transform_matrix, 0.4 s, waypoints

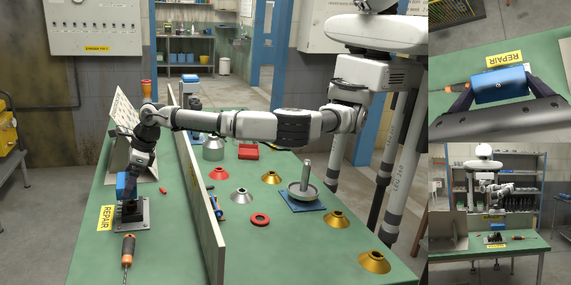R 927 -45 122, 38 -4 -92, -9 -100 0, 100. Base. Camera 952 825 608, -29 -88 -38, -95 30 3
matrix: 0.919 -0.086 0.384 0.927 -0.078 -0.996 -0.038 -0.045 0.386 0.005 -0.923 0.122; gripper: 0.100
base: 0.000 0.000 0.000

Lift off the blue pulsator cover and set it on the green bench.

matrix: 0.916 0.107 0.388 1.014 0.101 -0.994 0.036 0.081 0.389 0.006 -0.921 0.077; gripper: 0.098
